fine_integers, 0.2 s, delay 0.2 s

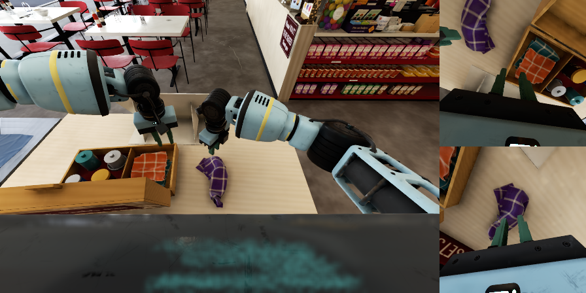R 478 20 139, 3 6 -100, 80 -59 -2, 21. L 458 183 210, 1 0 -100, -29 96 0, 27. Base. Head 0 52. Camera 104 0 625, 62 0 -78, 0 -100 0
47818,2042,13884,-27647,-13941,-791,2114,45839,18348,20951,-4675,30989,-42,2730,0,0,0,-24,8993

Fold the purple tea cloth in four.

48842,2846,11091,-29132,-10859,-756,2114,46218,19869,20498,-146,31255,22,2730,1,-9,1,-44,8994
